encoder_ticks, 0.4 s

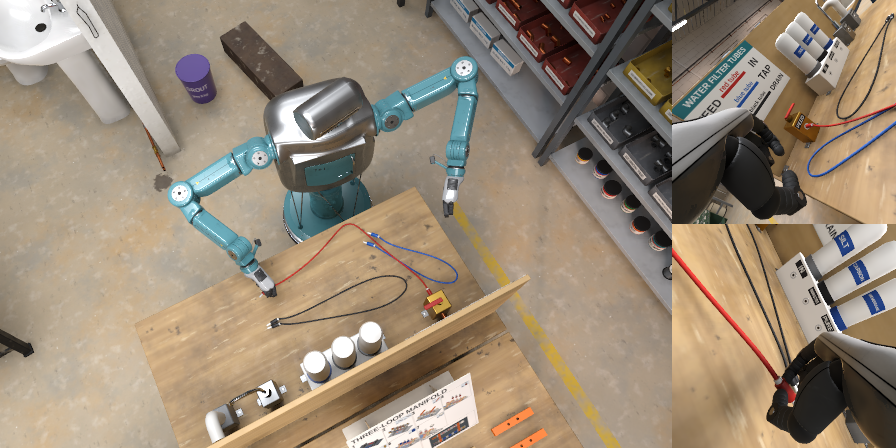R joints 49 80 -45 118 60 -46 8, 522 -366 48, 19 -17 -97, 86 51 8, 2, tips 17 34 106, 18 57 109, 6 45 63. L joints 39 110 -30 132 80 -20 17, 478 339 179, 36 -5 -93, -81 47 -34, 14, tips 18 -27 106, 17 -67 108, 6 -43 74. Torso joints 201. Base. Camera 1080 -208 1897, -37 8 -93, 30 95 -3
2609,2963,1539,3395,2728,1520,2142,2,17,34,106,18,57,109,6,45,63,2488,3304,1702,3554,2953,1826,2238,14,18,-27,106,17,-67,108,6,-43,74,201,0,0,2048

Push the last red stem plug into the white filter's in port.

2632,2989,1555,3343,3010,1577,1803,0,18,41,103,19,49,104,6,45,63,2488,3304,1702,3554,2953,1826,2238,14,17,-26,106,17,-67,108,6,-43,73,201,0,0,2048
